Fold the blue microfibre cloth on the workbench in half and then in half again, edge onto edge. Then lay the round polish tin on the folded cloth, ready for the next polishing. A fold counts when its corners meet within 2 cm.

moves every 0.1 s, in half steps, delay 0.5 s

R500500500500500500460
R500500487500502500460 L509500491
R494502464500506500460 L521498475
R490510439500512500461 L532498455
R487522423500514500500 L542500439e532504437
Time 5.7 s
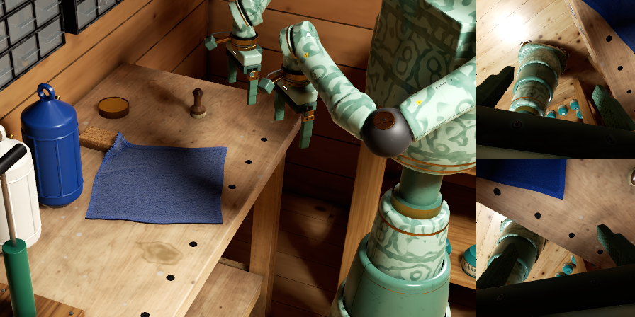C534 R516737679500600500461500592110e552669740 L542721608501600501460500592110e579681547

R485536406500518500500 L550500425e544506426
R482550391498520501500 L561500415e556502415
R483556384499522503500 L567500406e569500410
R482558382499524503500 L568500404e578498414
R482556382498524501500 L567500409e582496421
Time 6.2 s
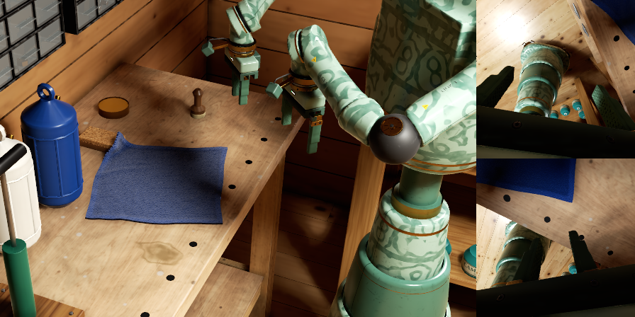C534 R513741665501600500469500595036e547677731 L549721598500600501460499592110e583681538

R482558383498522501500 L563500415e585494431
R482556387499520503500 L555500425e580492443
R482556396499518503500 L545498437e570490457
R485556415498514501500 L533500452
R490554435498510501500 L523500467
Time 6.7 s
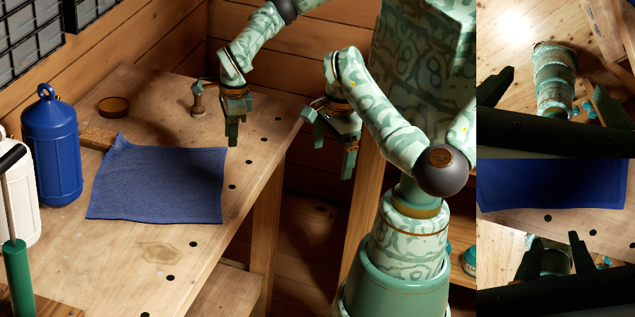C534 R509755638501600500487500599036e540694703 L565721576500600501461499592110e602681515

R492546456 L516500482
R495536473
R496522489
R498510496
hold
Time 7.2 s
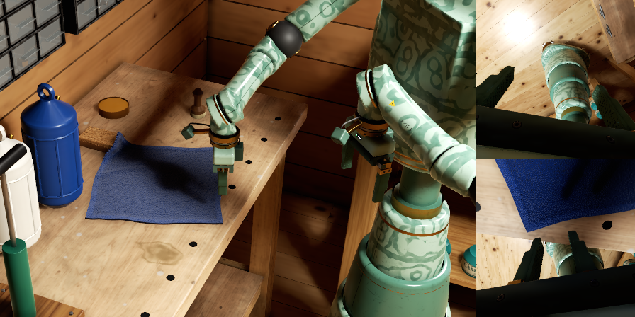C534 R504770613501600501502499600036e541699673 L575721561500600501461499592110e619680504

hold
hold
L500500500
R500498500 L500504500e495492496
L500508500e493488490
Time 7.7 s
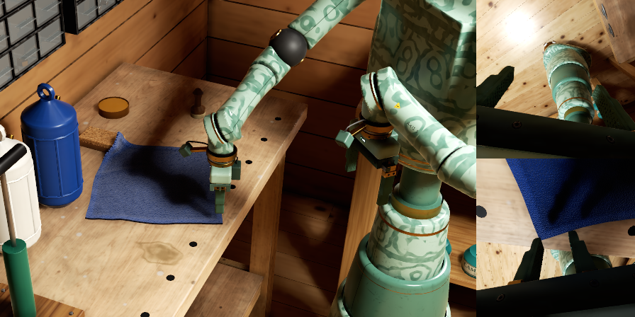C534 R504775609500600500502500600036e542699667 L576721560501600501460500592110e620679504

L500512500e493490490
Re494514510 L500516500e493496492
R501496502e492518511 L500522500e493500492
R501498502e492524514 L501526502e493506492
R500498500e491526512 L501528502e492512493
Re489528513 L500530500e493516492
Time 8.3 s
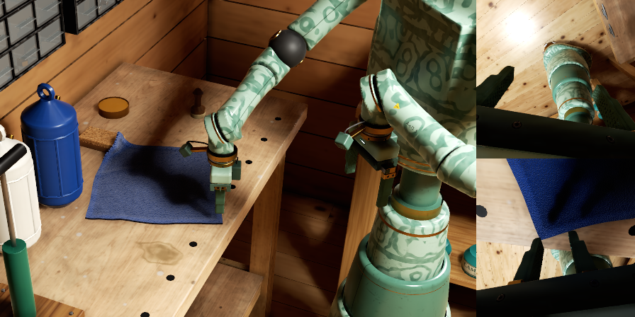C534 R504775609500600500502500600036e542701668 L576723560501600501460500592110e619678502

Re489530513 L502534499e494520494
Re488532511 L502536499e493524495
Re486534512 L500540500e493526495
Re485534510 L500542500e490528494
Re485534510 L501542502e493532495
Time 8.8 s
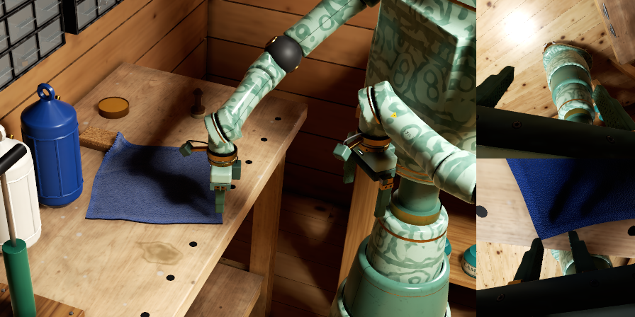C534 R504775609500600500502500600036e539707671 L576731560501600501460500592110e617680501

Re484532509 L501544502e493534495
R500498500e483530507 L500544500e493532495
Re483530507 L500544500e493532495
Re483530507 L500544500e491534496
Re482528505 L501544502e491534496
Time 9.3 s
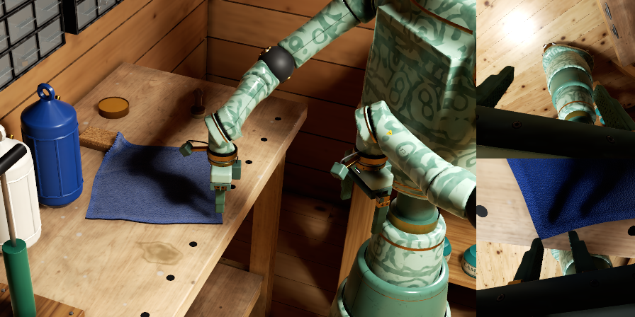C534 R504775609500600500502500600036e536716674 L576743560501600501460500592110e615687499

Re482528505 L501544502e491534496
Re481526506 L501542502e491534496
R501500502e478524505 L500538500e490532494
Re478524505 L502536499e490530494
Re479524503 L500532500e490530494
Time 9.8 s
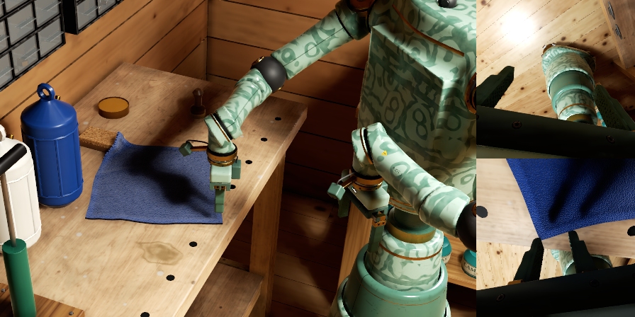C534 R504775609500600500502500600036e531724676 L576754560501600501460500592110e613696498

Re480520502 L500530500e490528494
Re482516501 L501526502e491522496
Re485510501 L503522501e494516497
Re489508501 L500520500e494512497
R503502501e491508500 L500516500e495508498
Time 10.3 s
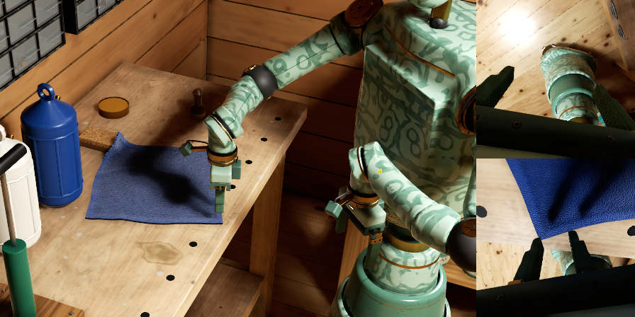C534 R504775609500600500502500600036e526731677 L576765560501600501460500592110e610705496

Re494506501 L501510502e495502498
R500502500 L503506501e496498497
Le497496499
L500500500
hold
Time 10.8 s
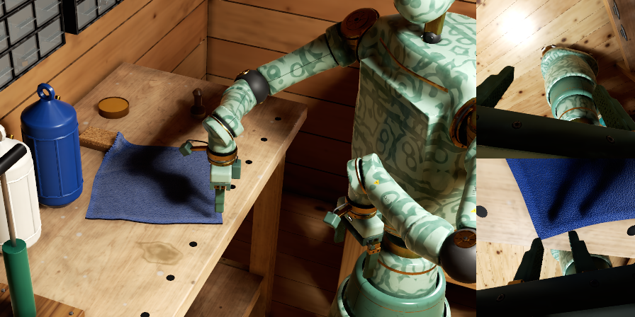C534 R504775609500600500503500600036e522734678 L576770560501600501460500592110e608709495

hold
hold
R500508500
R499520498500502500500
R499526498
R497528499
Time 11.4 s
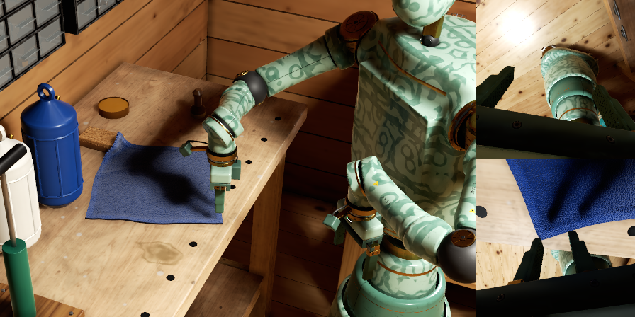C534 R504775609500600500502500600036e521734678 L576771560501600501460500592110e608709495

R500524500
R500520500
R500512500
R502508499
hold
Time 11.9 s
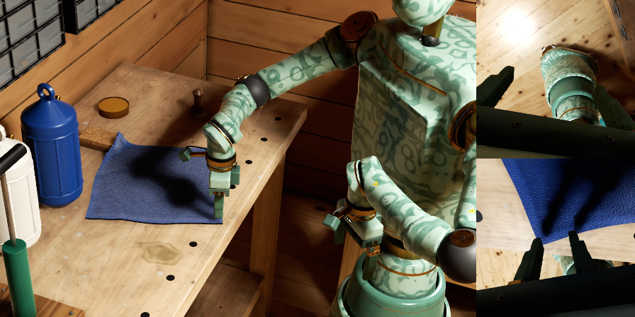C534 R503780608500600500503500600036e523737677 L576771560501600501460500592110e608709495

hold
R500504500
hold
hold
hold
hold
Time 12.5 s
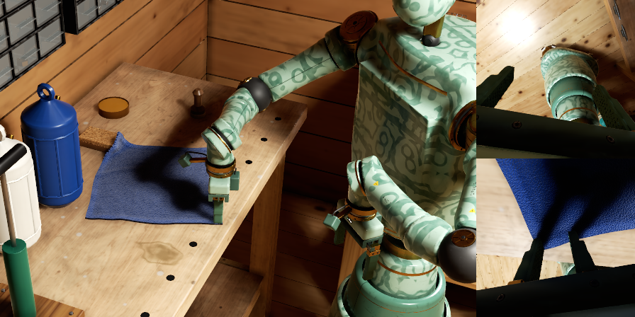C534 R503782608500600500503500600036e524738677 L576771560501600501460500592110e608709495

R503504501500500500492
hold
R500504500500500500492
hold
R501504502500500500492
hold
R501504502500500500495
hold
R501504502500500500497
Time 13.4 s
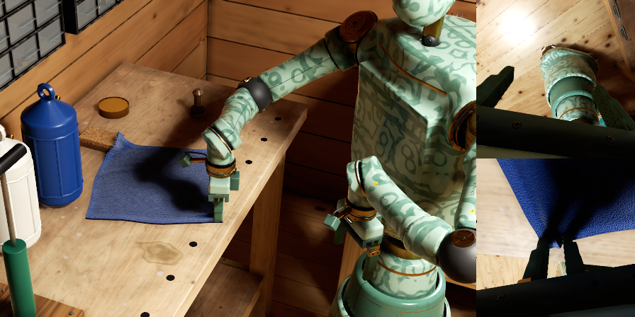C534 R503782608500600500503500600020e524738677 L576771560501600501460500592110e608709495

hold
hold
hold
R508502493502500499497
R517500486
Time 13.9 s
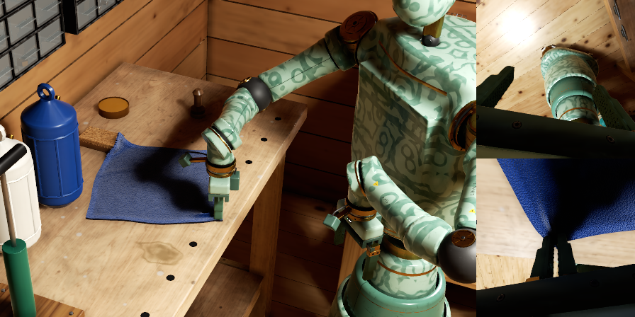C534 R503782608499600500503500600005e524738677 L576771560501600501460500592110e608709495

R527498478
R533496473
R538494466
R543492461
R540490465
R536492469
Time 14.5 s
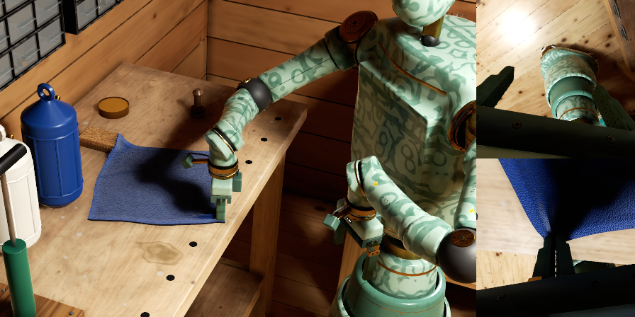C534 R507782605500600500503500600004e524738675 L576771560501600501460500592110e608709495

R526494477
R518494483e506504485
R511484496
R507472510
R503460521
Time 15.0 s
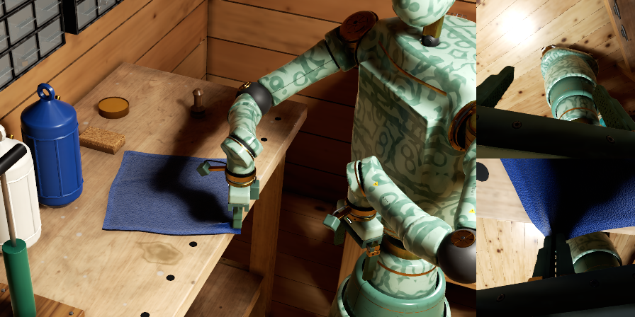C534 R516780596500600501503499600004e524737668 L576771560501600501460500592110e608709495

R503452530
R503444544
R506440556
R508446569e480460563
R509456579e489468572
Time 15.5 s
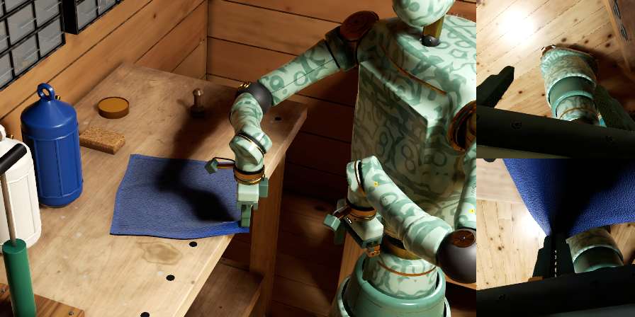C534 R519775597499600500503500600004e522734668 L576771560501600501460500592110e608709495

R508470587e497474582
R510482590e507482587
R511500592e517494591
R511514592e526504590
R509528588e536514587
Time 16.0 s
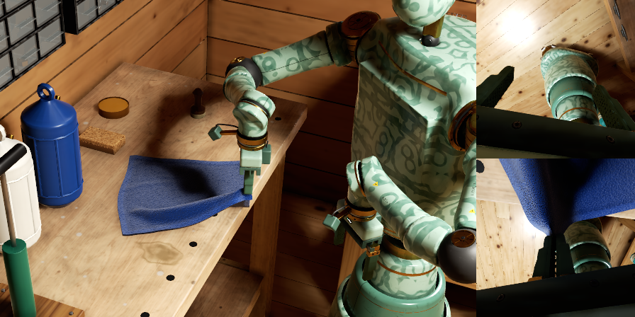C534 R520761612499600500503500600004e517724683 L576771560501600501460500592110e608709495

R508540582e545520583
R509548570502500499500e548520572
R507550560e546520559
R504548545e540518544
R504542532e533516532
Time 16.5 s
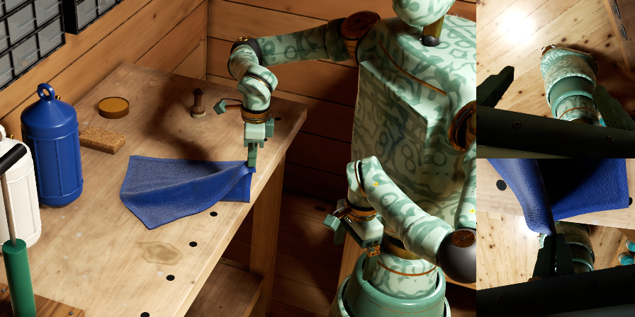C534 R523762636500600500503500600004e522723707 L576771560501600501460500592110e608709495

R503532521
R503522514
hold
R501502502
hold
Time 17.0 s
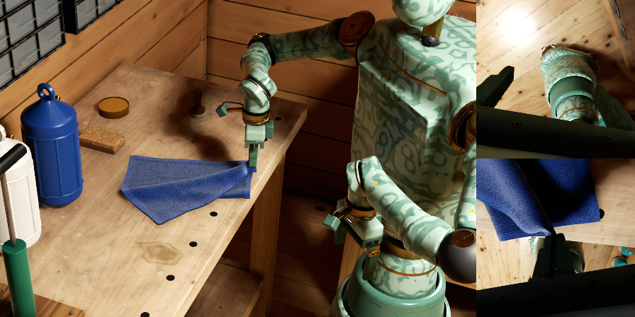C534 R524774650501600500503500600004e533728721 L576771560501600501460500592110e608709495

hold
R500500500500500500532
hold
hold
hold
R501502506
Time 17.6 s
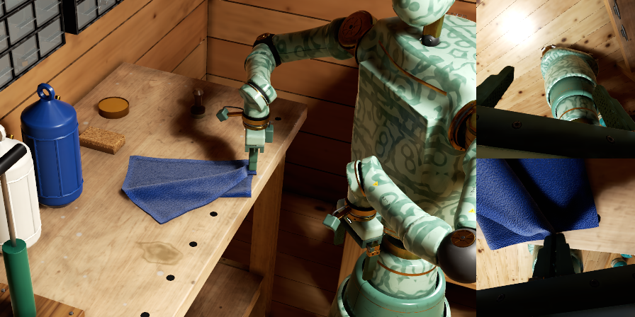C534 R524777652500600500503500600004e536729723 L576771560501600501460500592110e608709495

R501506515
R503506526
R501504536
R502500542
R502494545
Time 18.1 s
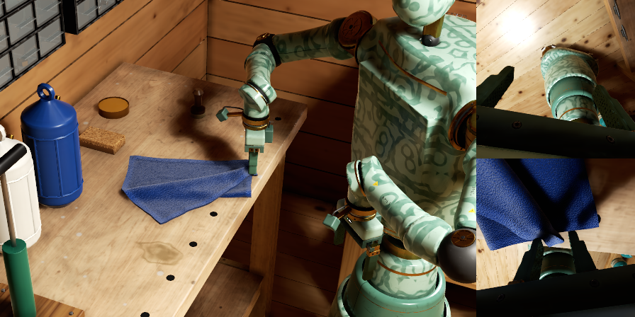C534 R524778652500600500503500600036e536729724 L576771560501600501460500592110e608709495

R501480540
R502464529
R499452514500498500500
R492448498
R476456477502494499500
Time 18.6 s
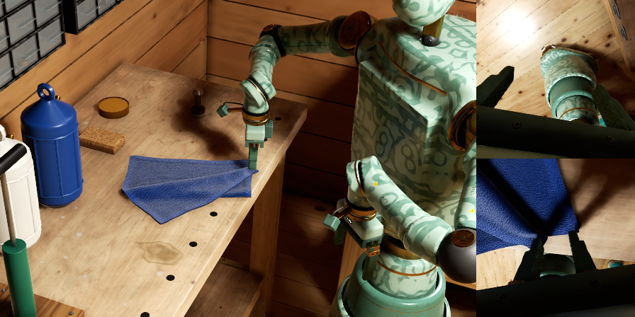C534 R525778662500600500503500600036e541724732 L576771560501600501460500592110e608709495

R453472451502490499500
R435486431500486500500
R426496418500484500500e443542408
R421500413500482500500e448538401
R420502411499482503500e454530398
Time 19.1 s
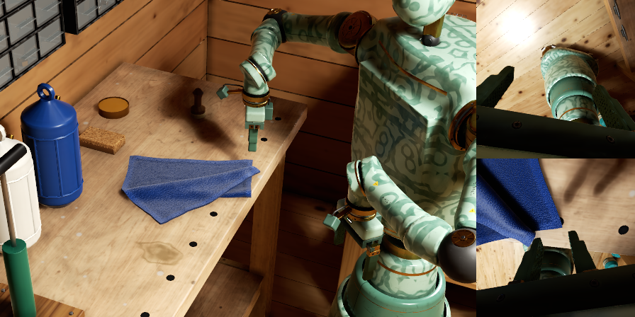C534 R523767664500600500501500600036e539717734 L576771560501600500460500592110e608709495

R420502411499482503500e460522397
R419504414499482503500e468518395
R418502412499482503500e476512388
R418502412498484501500e483508384
R422506415499484503500e491504382
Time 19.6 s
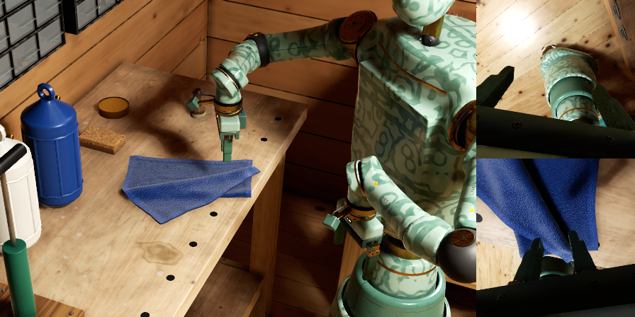C534 R503765643501600501486500599036e525726709 L576771560501600500460500592110e608709495

R427514421499486503500
R439522433499488503500
R453532451499492503500
R467536468
R479532482
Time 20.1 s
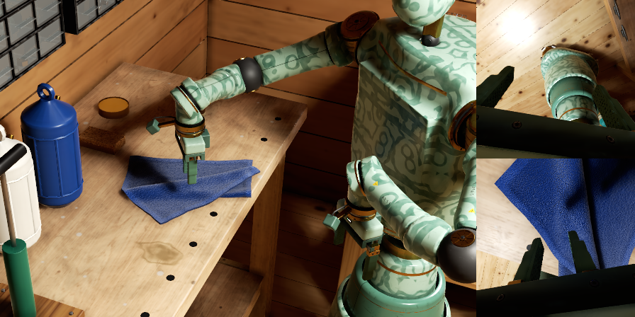C534 R481766620501600501471500596036e518728679 L576771560501600500460500592110e607709495

R488522491
R496510497499498503500
R500502500
hold
hold
